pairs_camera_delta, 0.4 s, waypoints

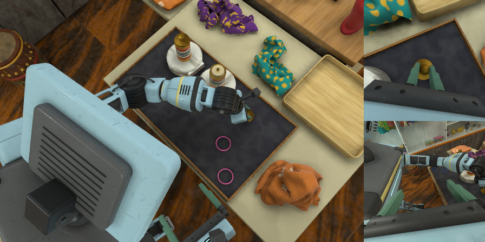R 4 199 619, -53 -56 64, 79 -59 14, 110. L 248 -29 989, 55 19 81, 11 95 -29, 24. Base. Camera 1004, -9 -29 -95

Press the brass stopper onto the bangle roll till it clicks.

R: position x=+0 y=+0 z=+0 | L: position x=-63 y=-102 z=-103 rotation rx=-0.8 ry=-2.6 rz=-9.4 grip=-12
